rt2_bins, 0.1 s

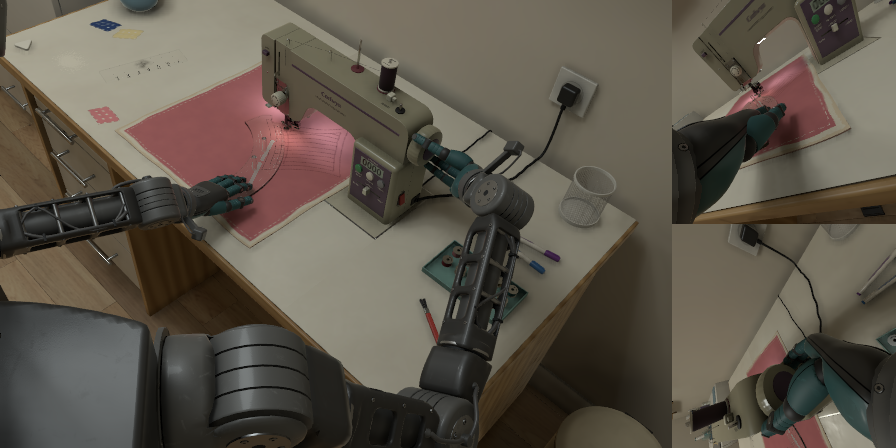R 579 -580 185, 79 62 1, 43 -54 -72, 89, tips 15 -5 125, 21 99 125, 4 99 125, -12 99 121. L 600 -197 -21, 13 -11 -99, -79 59 -17, 30, tips 55 -104 75, 27 -143 96, 4 -153 101, -17 -145 97. Base. Camera -243 -246 924, 65 -14 -74, -13 -99 7

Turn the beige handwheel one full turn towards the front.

0 128 128 128 157 150 129 19 128 128 128 128 128 128 128 128 128 128 128 128 128 128 128 128 128 128 215 128 128 128 128 128 128 128 128 128 128 128 128 128 128 128
